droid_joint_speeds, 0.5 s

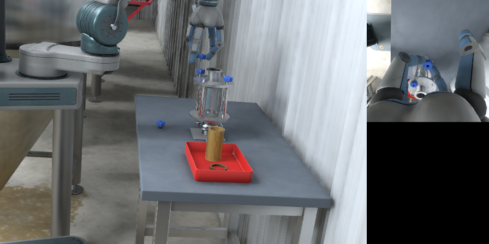R joints 27 -44 16 98 0 65 60, 576 38 230, 0 0 -100, 74 -68 0, 20, tips 0 -20 157, 98 0 156, 0 19 157, -99 0 156. Torso joints 585. Camera -151 -1603 577, 36 88 -31, 93 -35 10

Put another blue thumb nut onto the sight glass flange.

[0.18, 0.23, 0.06, -0.22, 0.02, 0.17, -0.40, 0.97, 0.000, 0.000, 0.000, 0.000, 0.000, 0.000, 0.000, 0.000, 0.000, 0.000, 0.000, 0.000, 0.000]
